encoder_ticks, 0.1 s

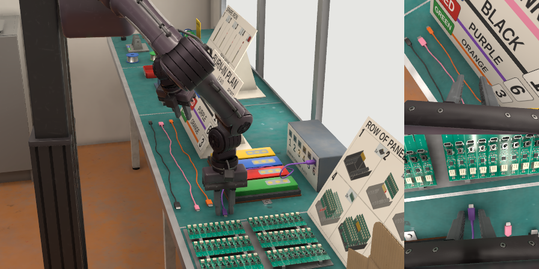R joints 49 45 -103 87 -44 -26 -150, 344 -228 12, 0 -1 -100, -100 -8 0, 24. L joints 4 49 -64 116 -29 -87 153, 269 216 106, 25 38 -89, 83 -56 0, 28. Torso joints 886. Base. Camera 146 -1762 917, 8 91 -41, 100 -10 -1
2601,2559,875,3035,1546,1752,337,24,2091,2609,1325,3370,1721,1058,3785,28,886,0,0,2048

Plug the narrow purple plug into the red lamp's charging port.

2605,2546,875,3035,1525,1726,357,24,1970,2606,1457,3364,1779,1053,3788,28,886,0,0,2048
